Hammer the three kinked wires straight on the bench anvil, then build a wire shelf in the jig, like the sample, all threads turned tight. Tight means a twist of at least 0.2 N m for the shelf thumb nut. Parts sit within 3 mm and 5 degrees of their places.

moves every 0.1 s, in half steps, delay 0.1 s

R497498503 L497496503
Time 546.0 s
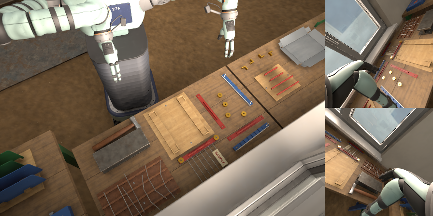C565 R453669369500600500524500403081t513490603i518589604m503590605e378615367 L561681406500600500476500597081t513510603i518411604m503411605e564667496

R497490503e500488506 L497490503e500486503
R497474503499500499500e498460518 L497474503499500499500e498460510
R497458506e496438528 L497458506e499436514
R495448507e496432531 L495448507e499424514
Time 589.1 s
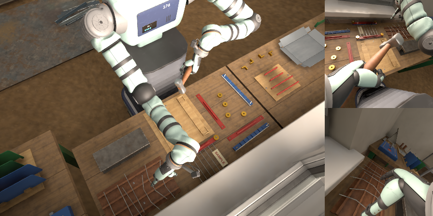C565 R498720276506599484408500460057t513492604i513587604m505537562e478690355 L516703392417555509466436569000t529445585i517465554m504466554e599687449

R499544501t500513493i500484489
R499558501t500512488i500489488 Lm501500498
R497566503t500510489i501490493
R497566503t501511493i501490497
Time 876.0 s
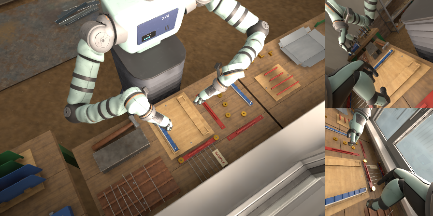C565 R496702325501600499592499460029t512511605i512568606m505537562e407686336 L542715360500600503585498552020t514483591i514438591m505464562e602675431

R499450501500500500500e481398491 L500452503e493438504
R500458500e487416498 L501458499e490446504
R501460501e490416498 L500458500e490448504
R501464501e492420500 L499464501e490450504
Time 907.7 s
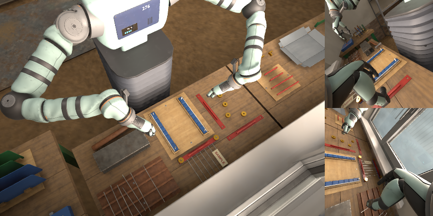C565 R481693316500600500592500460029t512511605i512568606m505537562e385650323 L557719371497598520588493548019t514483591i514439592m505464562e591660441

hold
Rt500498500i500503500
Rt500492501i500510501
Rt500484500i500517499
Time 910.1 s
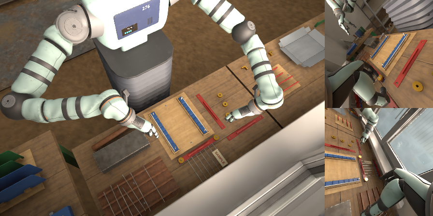C565 R481693316500600500592500460061t513490603i513589604m505537562e385650323 L577726342500600500594500533019t514483591i514439592m505464562e579666414

hold
hold
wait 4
R507494493499504499500
R524490476496514493500e522524494
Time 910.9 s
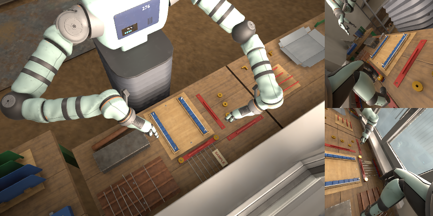C565 R481693315500600500591500459061t513490603i513589604m505537562e386651322 L577726342500600500594500533019t514483591i514439592m505464562e579666414

R542484457494524487500e537544493
R555480439494536481500e554560494
R560476421495550477500e569574499
R557476408499566472500e583586508
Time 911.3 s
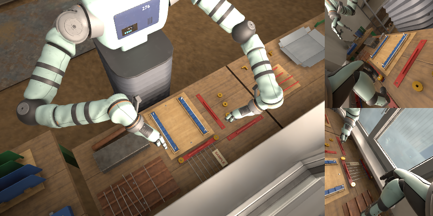C565 R491690303510599495580489440061t513490603i513589604m505537562e393658321 L577726342500600500594500533019t514483591i514439592m505464562e579666414

R546478396503582468500e594592520
R525490391509594465500e605594532
R499510398513606467500e611588545
R473538414517614471500e615578558
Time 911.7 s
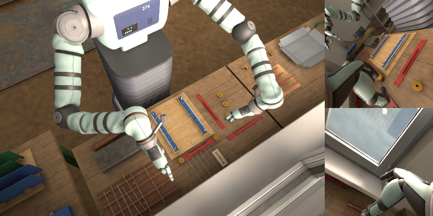C565 R500687280528595489524482405061t513490603i513589604m505537562e412677325 L577727342500600500594500533019t514483591i514439592m505464562e579666414

R455564444521614481500e610564568
R446588482523608493500e603550571
R450598516521594502500e591536571
R457594539519578509500e577524567
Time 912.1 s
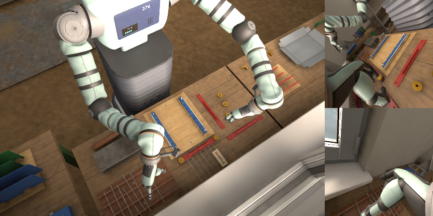C565 R489706271525595482438501421061t513490603i513589604m505537562e440693343 L577727342500600500594500533019t514483591i514439592m505464562e579666414

R466578549516560515500e561514555
R476558548512544516500
R487534533508526512500
R492514515503512506500
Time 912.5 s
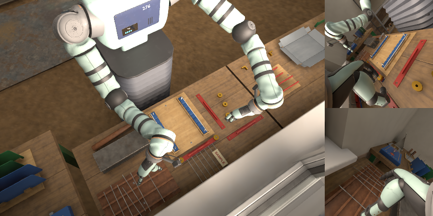C565 R484719280510598485415501447061t513490603i513589604m505537562e450696353 L577727342500600500594500533019t514483591i514439592m505464562e579666414

hold
hold
R499496501
hold
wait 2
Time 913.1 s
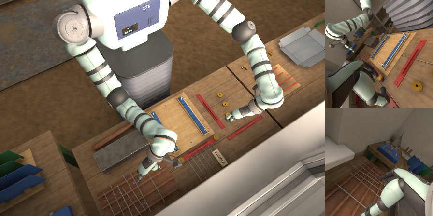C565 R484720280509598485415500448061t513490603i513589604m505537562e451696353 L577727342500600500594500533019t514483591i514439592m505464562e579666414

hold
R496520501t500508500i500496501
R497544503t500513496i500491499
R499556501t500516490i500489495
R497564500t500513488i500487488
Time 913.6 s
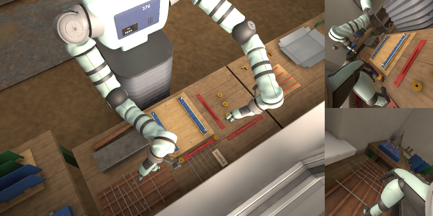C565 R484727280509598485415500448046t513500602i513581604m505537562e449697353 L577727342500600500594500533019t514483591i514439592m505464562e579666414

R499568501t500511491i500489488
R497566503t500510495i500490492
R496554501t501509498i501490497
R499540501t501512500i501490500
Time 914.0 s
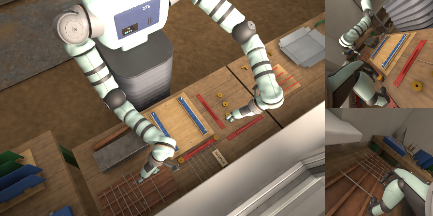C565 R483743280508598485415499448022t513516591i513564591m505537562e446698353 L577727342500600500594500533019t514483591i514439592m505464562e579666414

R499520501t501509500i501488500
Ri501495500
R499498501t501503500i501495500
Rt500497500i500498500
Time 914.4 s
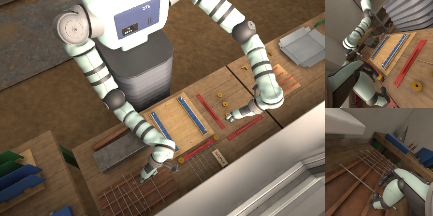C565 R483747280509598485415500448008t515525591i515555592m505537562e446698352 L577727342500600500594500533019t514483591i514439592m505464562e579666414

Rt500497499i501494498m500500499
Rt500500499i500499500m500499500
Rt500501499i500498499
Rt500505498i500495498m500500499
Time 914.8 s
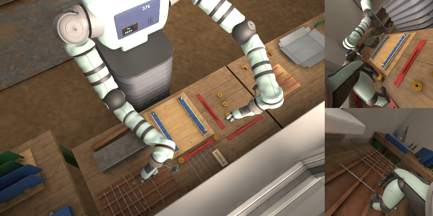C565 R483747280509598485415500448008t515524590i515552591m505536562e446698352 L577727342500600500594500533019t514483591i514439592m505464562e579666414

Rt500501500i500501500m500501500
R500506503501498501500t500503500i500498500
R500514503t500500501i499503501m500500501
R499508501500498500500
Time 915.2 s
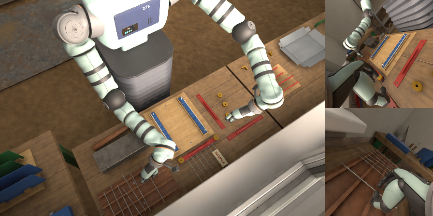C565 R484749280508599486415499447004t515527590i515550591m505537562e447697352 L577727342500600500594500533019t514483591i514439592m505464562e579666414

R499500501
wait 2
Rt500505500i500496500
hold
Ri501496500
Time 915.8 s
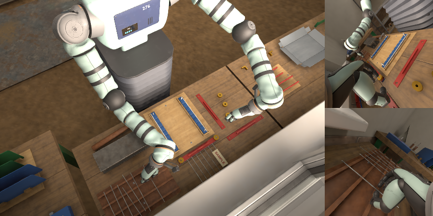C565 R484749280509599486415500447002t515529590i515551591m505536562e446697352 L577727342500600500594500533019t514483591i514439592m505464562e579666414

Rt500503500i501495500
hold
Rt500502500i500495500
Rt500503500
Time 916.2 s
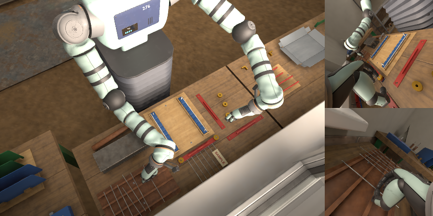C565 R484749280508599486415500447000t515532590i516546592m505536562e446697352 L577727342500600500594500533019t514483591i514439592m505464562e579666414

Rt500503500
Rt500502498i500497498
Rt501509494i502490493m500500498
Rt503515489i504484488m500500497
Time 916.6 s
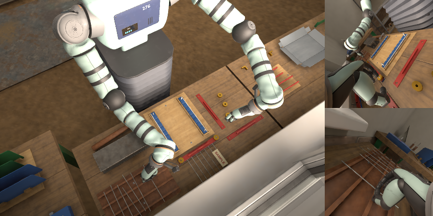C565 R484749280508599486415500447000t515533591i516544592m505536562e446697352 L577727342500600500594500533019t514483591i514439592m505464562e579666414

Rt503518487i504483486
Ri504483486m500500497
hold
R499486501m500500497e498496491
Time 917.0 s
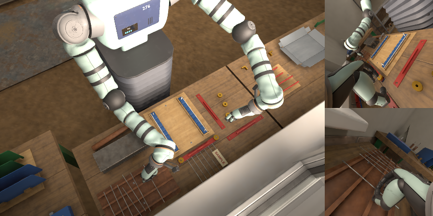C565 R484749280509599486415500447000t515533590i516543592m505536559e446697352 L577727342500600500594500533019t514483591i514439592m505464562e579666414

R499464501
R499438501
R498416504500498500500m500500498
R502416520500490500500
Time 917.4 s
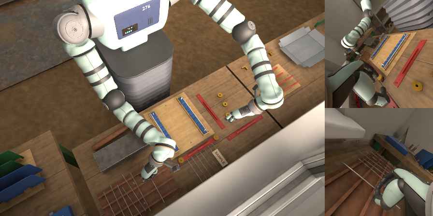C565 R484742280509599486415500447000t515533590i516543592m505536556e446698352 L577727342500600500594500533019t514483591i514439592m505464562e579666414

R506436543500478500500
R510460556500468500500m500501498e479528533
R511482560501466499500e469530531
R511494563501464499500e466528531
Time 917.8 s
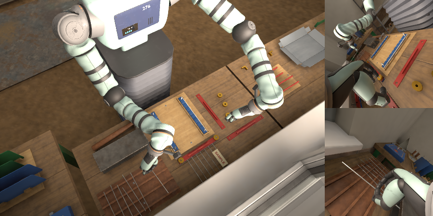C565 R486727290512598487427500432000t515533590i516543592m505537554e442704361 L577727342500600500594500533019t514483591i514439592m505464562e579667414

R511498563500464500500
R511500563501464499500
R513500561501464499500
R513498561500464497500
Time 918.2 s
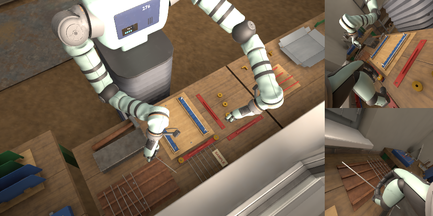C565 R488727302515598491445501417000t515533590i516543592m505538553e436709366 L577726342500600500594500533019t514483591i514439592m505464562e579666414

R513498561500464497500e458512511
R513498561501464499500e452506492
R511498560501466499500e450500478
R510500561501466499500e453498478
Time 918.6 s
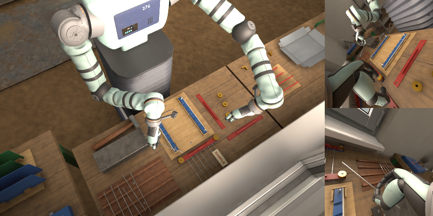C565 R492727317519598495473501404000t515533590i516543592m505538553e424711368 L577726342500600500594500533019t514483591i514439592m505464562e579666414

R511500560501464499500e461498487
R513498561501464499500e472502501 L499496501
R513498561501464499500e476502506
R511498560500464497500e476500497
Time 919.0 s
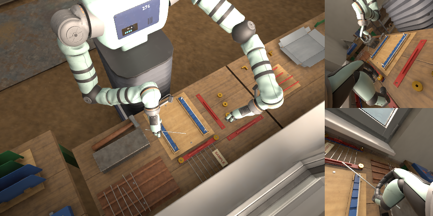C565 R495727329520598500497501400000t515533590i516543592m505538553e418712367 L577726342500600500594500533019t514483591i514439592m505464562e579666414

R511498560500466497500e476496489
R511498560501466499500
R511496560501464499500
R513500559501464499500
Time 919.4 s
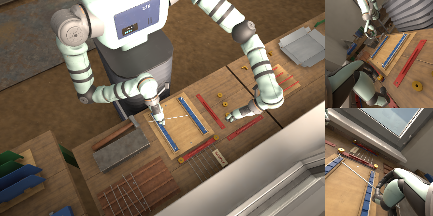C565 R498727343520598505524500403000t515533590i516543592m505538553e413711366 L577726342500600500594500533019t514483591i514439592m505464562e579666414

R513508559501466499500
R510522550500470497500
R508538536500480497500e484490477
R503548519501488499500
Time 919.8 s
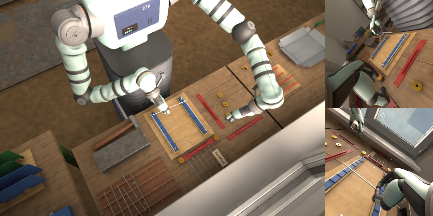C565 R501731356519598510549499413000t515533590i516543592m505538553e409709362 L577726342500600500594500533019t514483591i514439592m505464562e579666414

R498550507
R497546503
R499540501
R499528501
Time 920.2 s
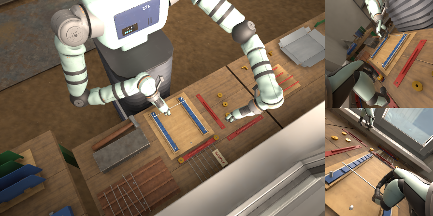C565 R501743358519597512552500415000t515533590i516543592m505538553e407709361 L577726342500600500594500533019t514483591i514439592m505464562e579666414

hold
R499500499
hold
hold
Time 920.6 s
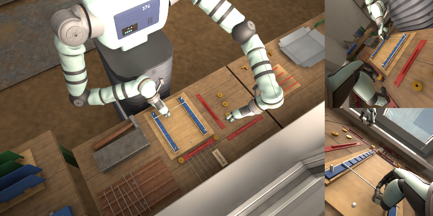C565 R501745358519597512552500415000t515533590i516543592m505538553e406709361 L577726342500600500594500533019t514483591i514439592m505464562e579666414

hold
hold
R500504503499498499500
R501510501e501494489
R500510500500498497500
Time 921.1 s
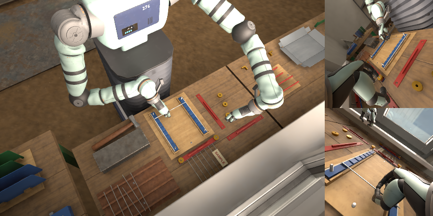C565 R502747358520597511553499415000t515533590i516543592m505538553e406708360 L577726342500600500594500533019t514483591i514439592m505464562e579666414

R499508501
hold
hold
hold
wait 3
